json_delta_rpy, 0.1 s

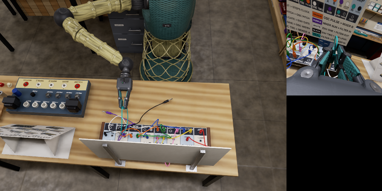R 875 -212 1055, 96 1 -27, 1 -100 -1, 12. Base. Camera 1381 21 2160, -46 -10 -88, -9 99 -7

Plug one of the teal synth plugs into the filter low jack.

{"arm": {"position": {"x": 16.9, "y": 0.0, "z": -17.5}, "rotation": {"roll": 0.2, "pitch": -3.6, "yaw": 1.2}, "grip": 0.00}}
